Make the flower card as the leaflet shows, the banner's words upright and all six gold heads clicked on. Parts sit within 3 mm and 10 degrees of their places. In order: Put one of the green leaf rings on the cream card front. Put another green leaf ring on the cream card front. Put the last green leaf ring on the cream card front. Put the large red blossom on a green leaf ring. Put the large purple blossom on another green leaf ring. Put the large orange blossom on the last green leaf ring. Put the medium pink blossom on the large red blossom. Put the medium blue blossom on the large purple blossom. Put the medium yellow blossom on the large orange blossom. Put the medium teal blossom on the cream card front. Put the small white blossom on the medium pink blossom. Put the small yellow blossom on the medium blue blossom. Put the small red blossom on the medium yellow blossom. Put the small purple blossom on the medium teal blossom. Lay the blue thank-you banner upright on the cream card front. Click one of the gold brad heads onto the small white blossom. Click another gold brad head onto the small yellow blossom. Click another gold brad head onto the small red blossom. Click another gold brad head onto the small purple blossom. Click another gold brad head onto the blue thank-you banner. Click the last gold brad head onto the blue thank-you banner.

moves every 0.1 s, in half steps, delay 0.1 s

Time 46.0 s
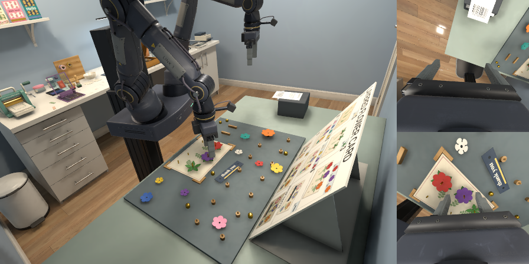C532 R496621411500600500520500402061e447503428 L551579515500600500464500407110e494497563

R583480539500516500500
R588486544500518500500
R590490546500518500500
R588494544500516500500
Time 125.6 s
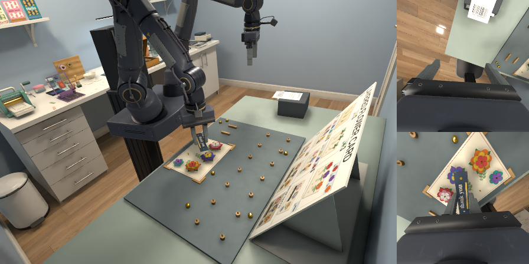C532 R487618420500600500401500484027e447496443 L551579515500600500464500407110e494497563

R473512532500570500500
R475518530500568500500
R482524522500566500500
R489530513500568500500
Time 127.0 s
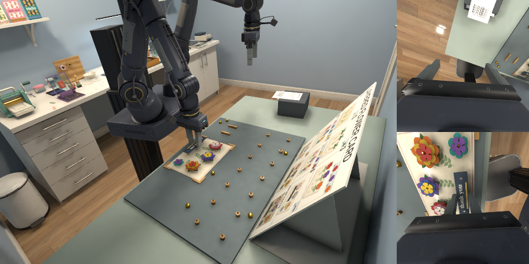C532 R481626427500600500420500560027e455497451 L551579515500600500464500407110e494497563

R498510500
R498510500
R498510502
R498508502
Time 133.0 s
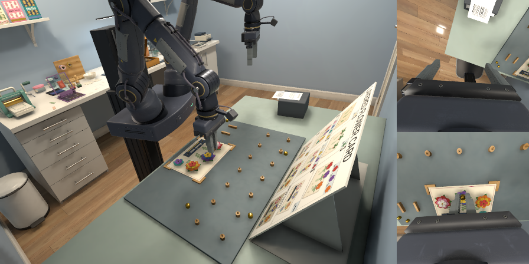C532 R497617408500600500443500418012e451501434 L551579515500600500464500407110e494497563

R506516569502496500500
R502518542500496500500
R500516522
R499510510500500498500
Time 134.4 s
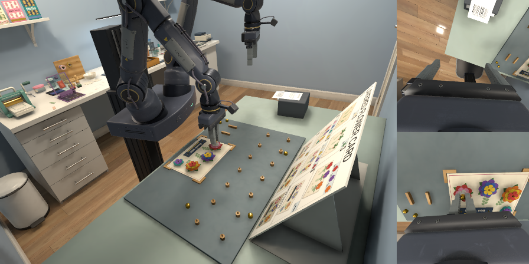C532 R500623424500600500446500416012e456501439 L551579515500600500464500407110e494497563

R498510502
R498510502
R498512502
hold
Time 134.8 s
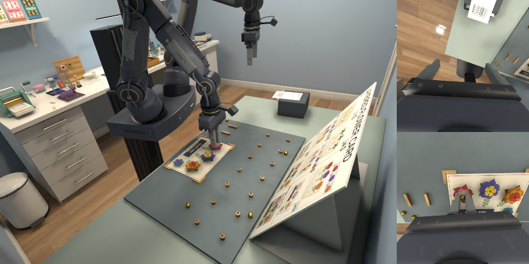C532 R500624424500600500446500416012e457501439 L551579515500600500464500407110e494497563

hold
R498506502
R498500502
R498498502
hold
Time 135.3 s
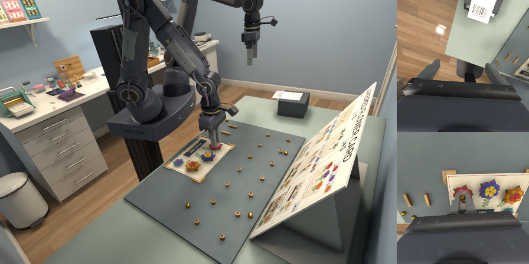C532 R500625424500600500446500416012e457502439 L551579515500600500464500407110e494497563

hold
hold
R498498502500500500513
hold
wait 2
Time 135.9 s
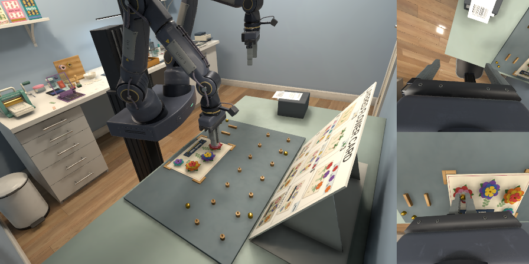C532 R500625424500600500446500416013e457501439 L551579515500600500464500407110e494497563

hold
R498490500
R498480502
R502470522
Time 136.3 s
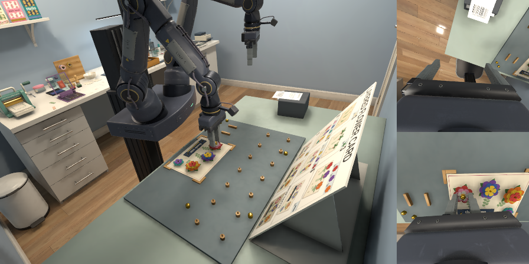C532 R500624424500600500446500416025e456501439 L551579515500600500464500407110e494497563

R507470553
R513472581
R513482598
R516490608
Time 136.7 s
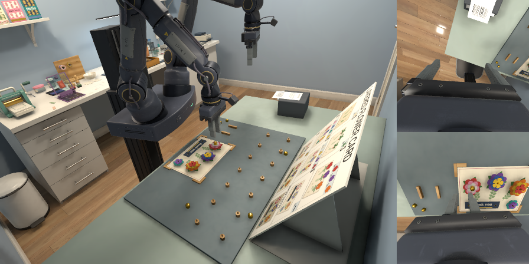C532 R501618434500600500446500416025e453498443 L551579515500600500464500407110e494497563

R516498612
R516506610
R514514610
R512520589e533510555
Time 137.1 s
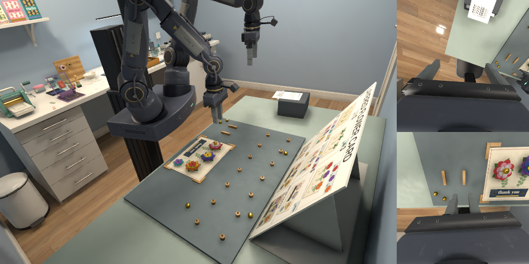C532 R505618456500600499446500416025e457497454 L551579515500600500464500407110e494497563

R509520561e528512543
R505518535
R500514518
R499508508
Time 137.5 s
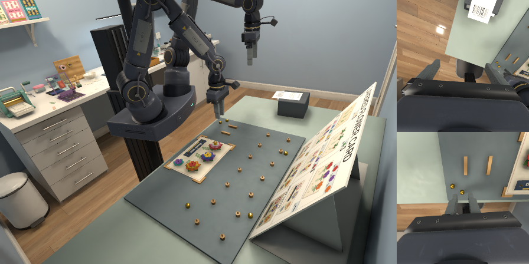C532 R508622470500600499446499416025e463499464 L551579515500600500464500407110e494497563

R500504504
hold
hold
hold
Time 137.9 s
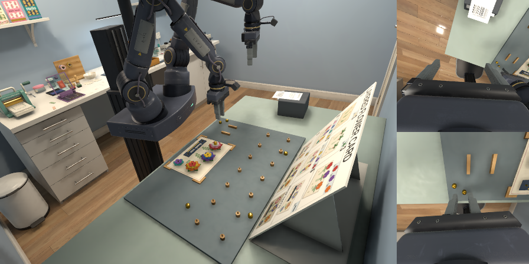C532 R508623472500600500446500416025e464500464 L551579515500600500464500407110e494497563

hold
hold
R496498498
hold
hold
R498500500
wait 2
R498504498
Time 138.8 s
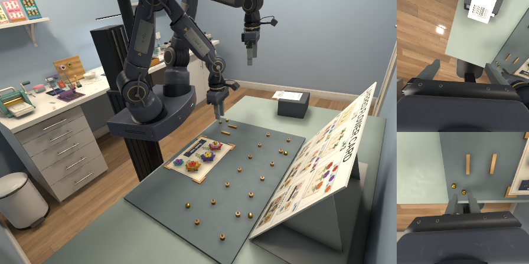C532 R508623471500600500446500416025e464500464 L551579515500600500464500407110e494497563

R497510494
R497516494
R498518498
R498518502
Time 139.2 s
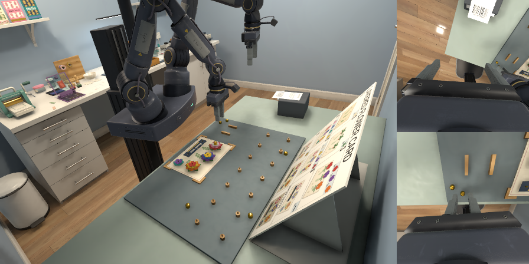C532 R507625470500600500446500416025e465501464 L551579515500600500464500407110e494497563

R498520502
R500516500
R498510498
R498504500
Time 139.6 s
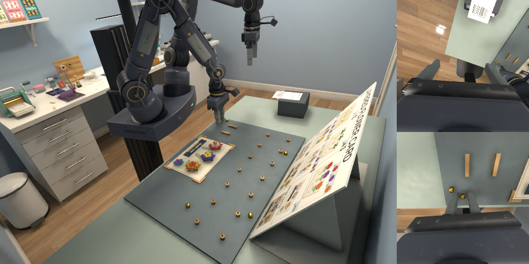C532 R507629471500600500446500416025e469503465 L551579515500600500464500407110e494497563

hold
hold
hold
R498498500500500500483
hold
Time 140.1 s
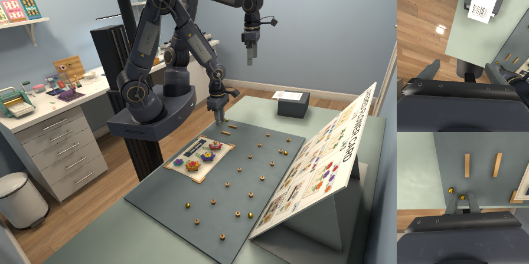C532 R507630471500600500446500416025e469503465 L551579515500600500464500407110e494497563

hold
hold
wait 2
R498492500500500500496
R498474500
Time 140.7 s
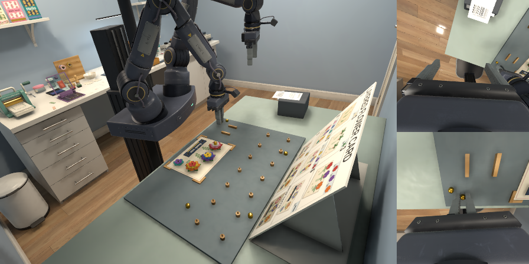C532 R507630471500600500446500416012e469503465 L551579515500600500464500407110e494497563

R497458492
R491454471500502500500
R485460446
R481468424500504500500
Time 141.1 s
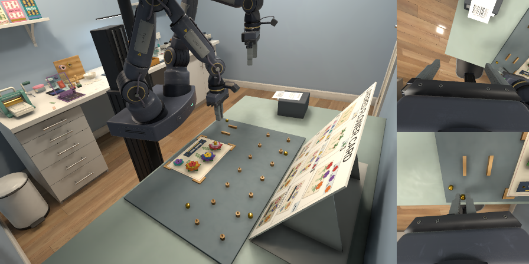C532 R507623468500600500446500416012e463500462 L551579515500600500464500407110e494497563

R478476412500504500500
R474482407500504502500
R474486405500504500500
R476492408500504500500
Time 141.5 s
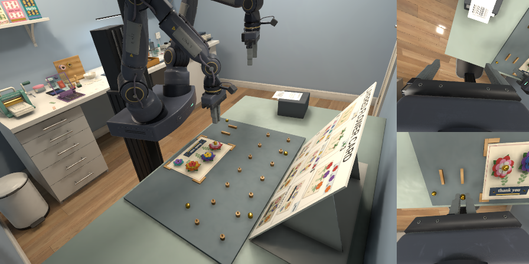C532 R502618451500600500443500418012e455497451 L551579515500600500464500407110e494497563

R476496404498504500500
R476500404498504500500
R474504405498504500500
R474508405500504500500
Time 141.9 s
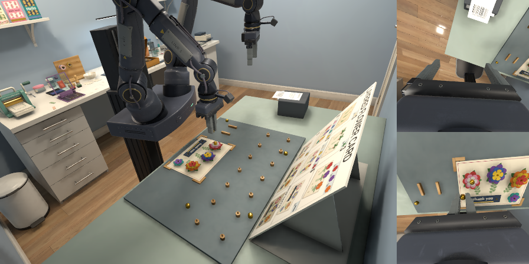C532 R498617431500600500441500419012e450497443 L551579515500600500464500407110e494497563

R477512416500504500500
R482514434498504500500
R486514453498504500500
R492512473
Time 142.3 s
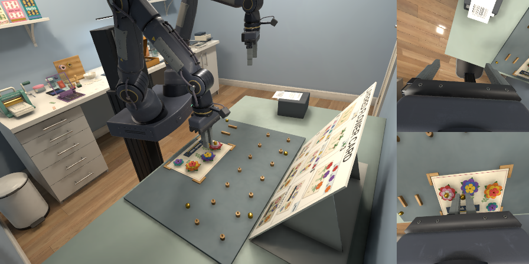C532 R493620413500600501439500421012e449500436 L551579515500600500464500407110e494497563

R497510486
R498506496
hold
hold
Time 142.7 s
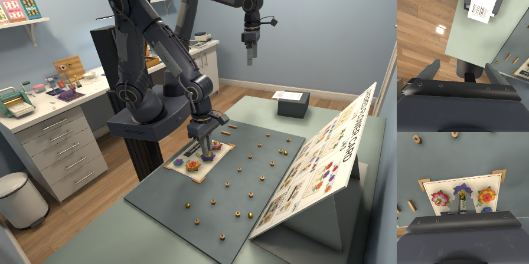C532 R492622409500600500438500422012e451501434 L551579515500600500464500407110e494497563

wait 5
R500498502
hold
hold
hold
R498500502
R498504502
R498508502
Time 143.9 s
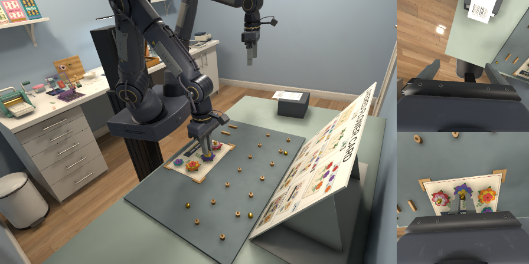C532 R492622409500600500438500422012e451501434 L551579515500600500464500407110e494497563

R500510502
R500510502
R498510502
R498510502
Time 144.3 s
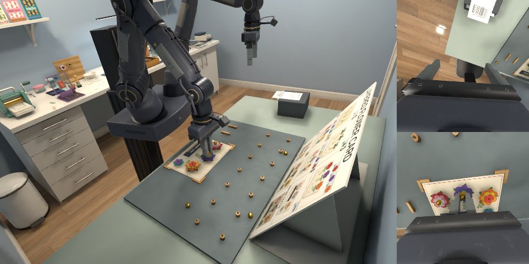C532 R492624410500600500438500422012e452502433 L551579515500600500464500407110e494497563

R498512502
R498514502
R498512502
R498506502
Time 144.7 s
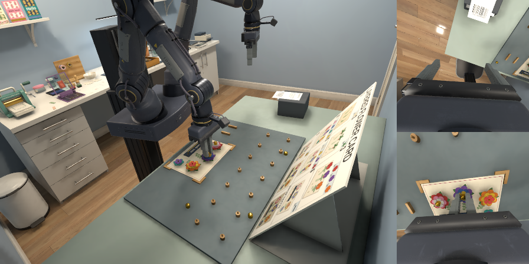C532 R492625409500600500438500422012e453502433 L551579515500600500464500407110e494497563

R496502502
R496500502
hold
hold
R498498502
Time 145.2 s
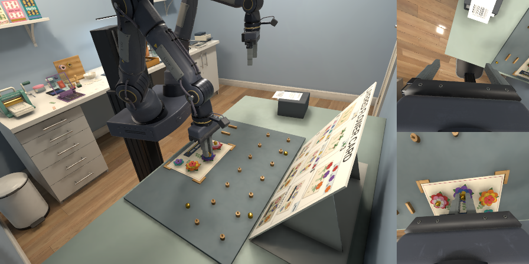C532 R492625409500600500438500422012e453502433 L551579515500600500464500407110e494497563

hold
hold
R498498502500500500513
hold
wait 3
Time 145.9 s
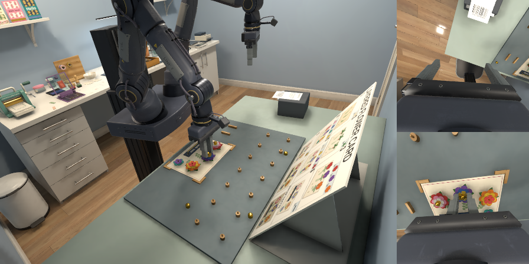C532 R492625410500600500438500422025e453502433 L551579515500600500464500407110e494497563

hold
R500494502
R498484502
R495474490
R487470465
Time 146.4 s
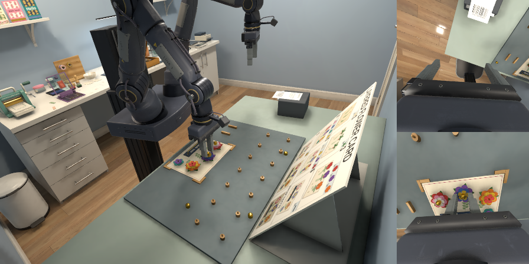C532 R492623410500600500438500422025e452502433 L551579515500600500464500407110e494497563

R479472438
R475480419
R472486411
R470492409
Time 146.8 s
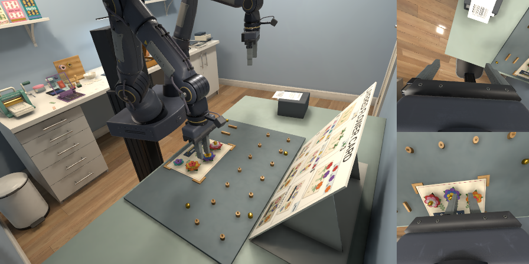C532 R489618398500600500438500422025e447501431 L551579515500600500464500407110e494497563

R470496407
R470502409
R470506407
R470512407
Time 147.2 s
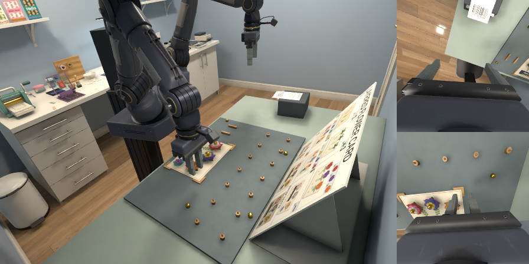C532 R483617379500600500438500422025e446505423 L551579515500600500464500407110e494497563

R473516417
R477518440
R485518463
R492514479
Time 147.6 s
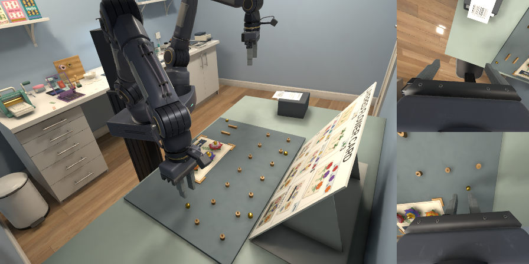C532 R477621362500600501438500422025e448512415 L551579514500600500464500407110e494497563

R495510490
hold
hold
R500498502
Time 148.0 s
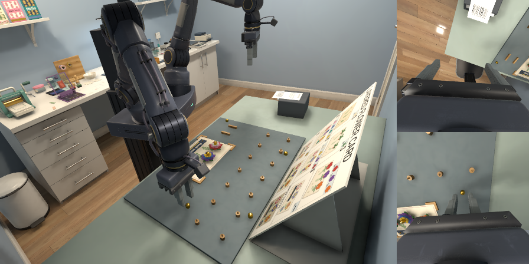C532 R476623359500600500438500422025e449514412 L551579515500600500464500407110e494497563

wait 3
R500510502
R500522502
R500528502
R500524502
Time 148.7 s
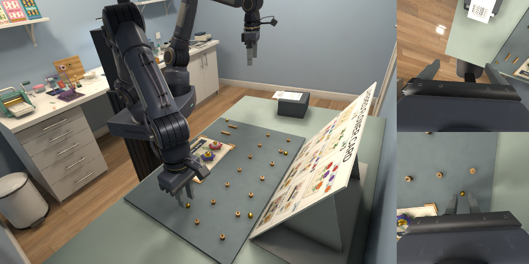C532 R476626359500600500438500422025e450515412 L551579515500600500464500407110e494497563

R500518502
R500508502
R500502502
hold
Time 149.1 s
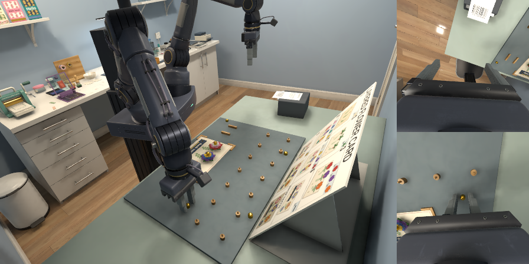C532 R476630359500600500438500422025e451517410 L551579515500600500464500407110e494497563

hold
hold
R498498502500500500483
hold
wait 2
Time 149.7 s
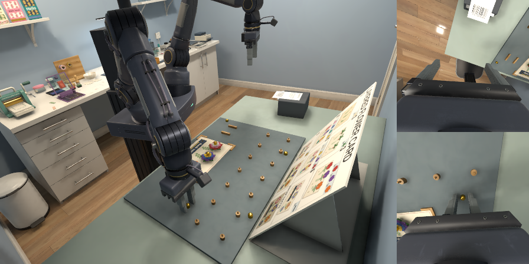C532 R476630359500600500438500422021e451517410 L551579515500600500464500407110e494497563

hold
hold
R500486502500500500496
R500466502
R499452514
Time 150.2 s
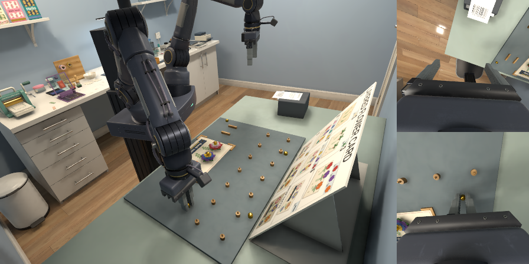C532 R476630359500600500438500422012e451517410 L551579515500600500464500407110e494497563

R501448534500498500500
R501456556500496500500
R503464577500494500500
R504476589
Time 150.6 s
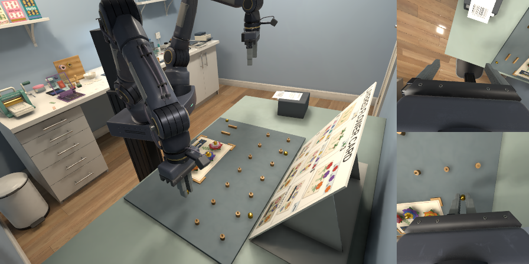C532 R477620365500600500439500421012e447510417 L551579515500600500464500407110e494497563

R503486597500496502500
R503496597500496500500
R503504597500496500500
R502512587502496500500
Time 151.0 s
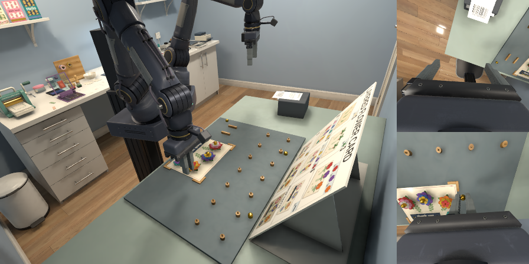C532 R478617384500600499442499419012e442502426 L551579515500600500464500407110e494497563

R500516562502496500500e507492517
R500518542502496500500
R500514524
R499510512
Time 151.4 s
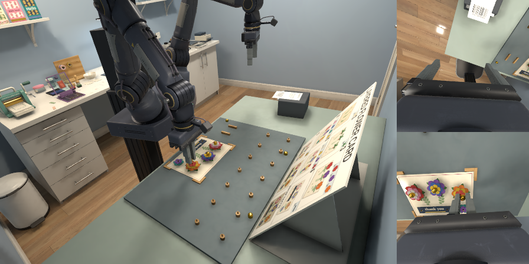C532 R479620398500600500444500417012e442500430 L551579515500600500464500407110e494497563

R500504504
hold
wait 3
R498500502
R498504502
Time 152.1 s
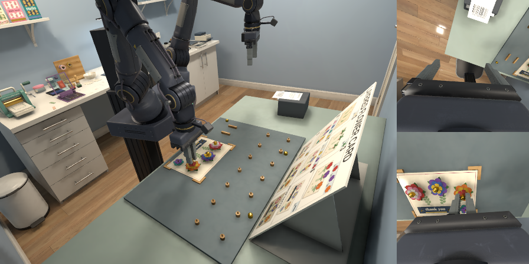C532 R479622399500600501444500417012e443500430 L551579515500600500464500407110e494497563

R498510502
R500512502
R500510502
R498510502
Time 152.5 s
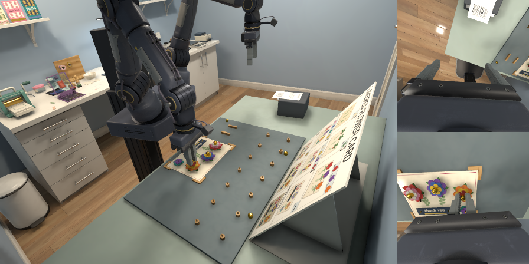C532 R479624399500600500444500417012e444501429 L551579515500600500464500407110e494497563

R498510502
R498512502
hold
R496508502500500500500
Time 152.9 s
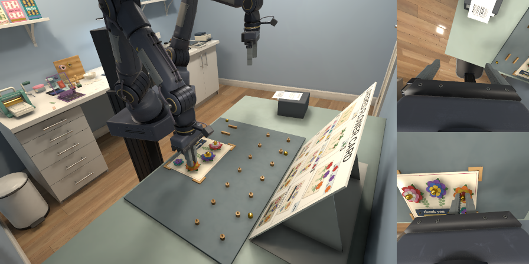C532 R479625399500600500444500417012e445502428 L551579515500600500464500407110e494497563

R496504502
R496500502
R496498502
hold
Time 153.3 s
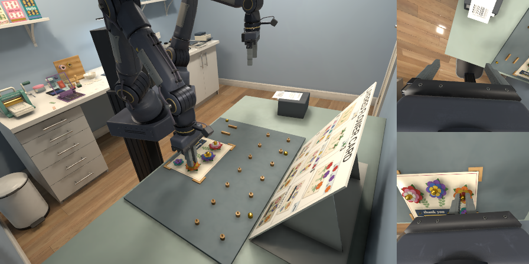C532 R479625399500600500444500417012e445502428 L551579515500600500464500407110e494497563

hold
hold
R496498504500500500513
hold
hold
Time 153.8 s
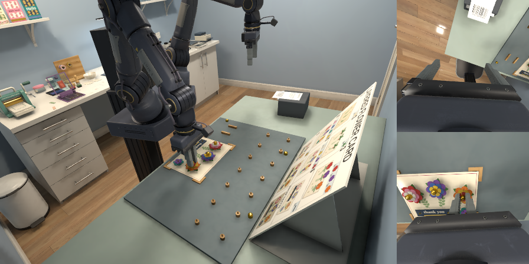C532 R479625399501600500444500417012e445502428 L551579515500600500464500407110e494497563

R496498502500500502500
hold
R500498502
R500494502
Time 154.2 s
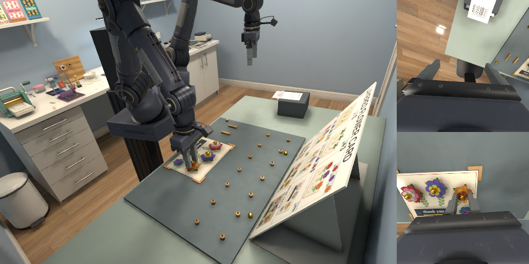C532 R479625399500600500444500417025e445502429 L551579515500600500464500407110e494497563

R500484502
R505474494
R518472474
R536474453
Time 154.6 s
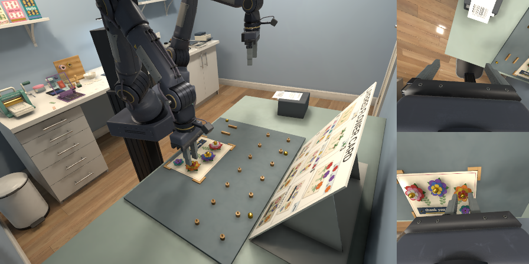C532 R480621398500600500444500417025e443501429 L551579515500600500464500407110e494497563

R550480436
R557486427
R557490423
R559494423
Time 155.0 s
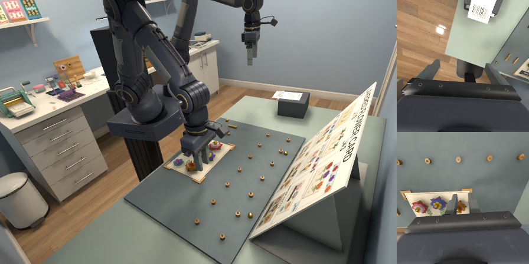C532 R490618384500600500444500417025e449504426 L551579515500600500464500407110e494497563

R559496421
R561500421
R561504421
R559508425
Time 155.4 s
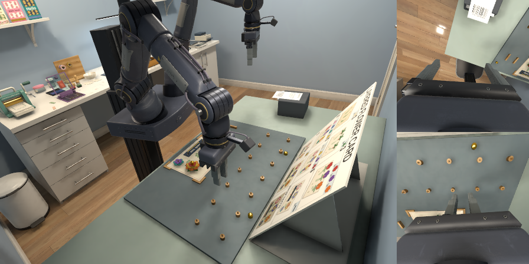C532 R503617367499600500444500417025e459514418 L551579515500600500464500407110e494497563

R559510423
R555514429
R543518444
R529516462
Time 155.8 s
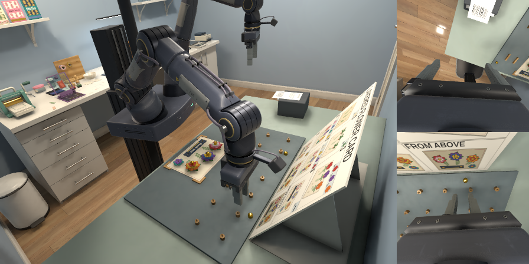C532 R515620352499600501444500417025e468530410 L551579515500600500464500407110e494497563

R518512478
R509508487
R502504496
R500500500
